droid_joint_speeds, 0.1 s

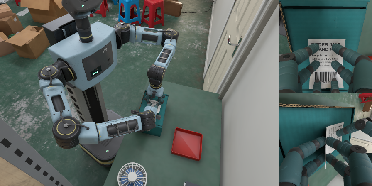R joints 84 32 -96 90 127 -58 -69, 440 26 127, -27 65 -71, -27 65 71, 0, tips 19 -5 130, 19 7 129, -19 7 131, -19 -5 130. L joints 85 37 -88 113 -95 92 98, 412 93 125, 2 2 -100, 93 37 2, 21, tips 19 19 131, 19 -19 131, -19 -19 131, -19 19 131. Torso joints 673. Base. Camera 703 -455 911, -38 53 -76, 80 60 1

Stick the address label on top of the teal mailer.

[-0.02, -0.02, 0.00, -0.03, 0.00, 0.01, -0.02, 1.00, 0.000, 0.000, 0.000, 0.000, 0.000, 0.000, 0.000, 0.000, 0.000, 0.000, 0.000, 0.000, -0.06, -0.05, -0.05, -0.06, -0.07, -0.05, 0.00, 0.81, 0.000, 0.000, 0.000, 0.000, 0.000, 0.000, 0.000, 0.000, 0.000, 0.000, 0.000, 0.000, -0.001, 0.000, 0.000, 0.00]
